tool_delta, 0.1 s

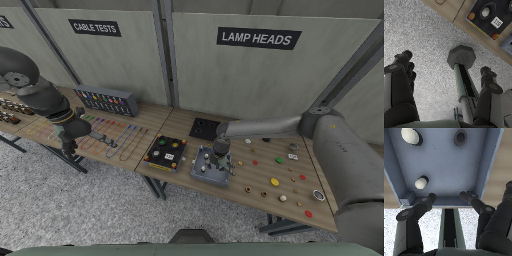R 138 708 346, 1 100 -1, 98 -1 -20, 44, tips 0 -32 145, 23 102 129, 0 30 147, -23 102 130. L -383 410 285, 0 100 -1, 98 0 18, 126, tips 0 76 145, 23 -74 147, 0 -74 147, -23 -74 147. Base. Camera 801, 0 73 69, 100 0 0

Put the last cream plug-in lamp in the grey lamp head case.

R492541502500500518501t500500500i500500500m500500500r500500500 L500500500 B500500500
